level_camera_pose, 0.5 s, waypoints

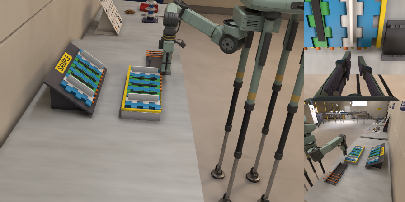R 121 681 1661, -1 100 -1, 1 1 100, 18. Base. Camera 769, 3 47 88, 100 -7 0
R530670665499600499501501600018 B500500500

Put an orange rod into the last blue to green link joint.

R527671717500600500501500600018
